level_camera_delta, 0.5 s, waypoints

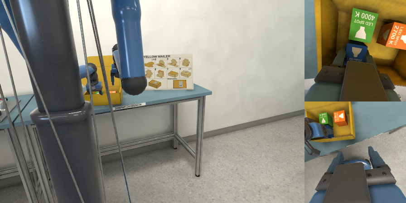R -201 281 1118, -14 87 48, 98 6 17, 78. L -395 418 1231, -3 97 25, 100 0 8, 53. Base. Camera 1302, -1 34 94, 100 4 0

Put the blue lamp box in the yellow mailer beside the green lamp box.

R500500500499500499500 L500500499500500500525 B500500500
